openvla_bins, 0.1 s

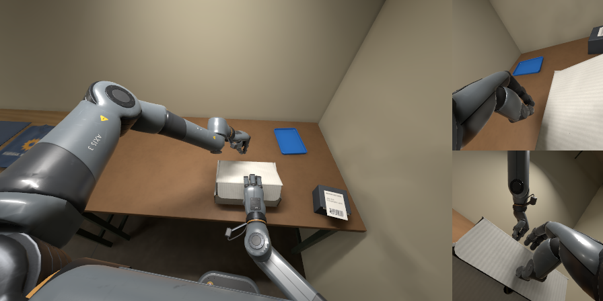R 87 147 654, 4 -11 99, 3 -99 -11, 50, tips 17 13 124, 27 80 125, 6 80 125, -16 81 121. L 83 2 790, 14 70 70, -77 52 -37, 0, tips 15 -37 123, 24 -48 124, 6 -44 69, -13 -41 62. Base. Head 9 49. Camera 745, 0 -66 -75

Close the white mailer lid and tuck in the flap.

128 128 128 128 128 128 129 128 128 128 128 128 128 128 128 128 128 128 128 129 129 129 127 127 129 0 128 128 128 128 128 128 128 128 128 128 128 128 128 128 128 128 128
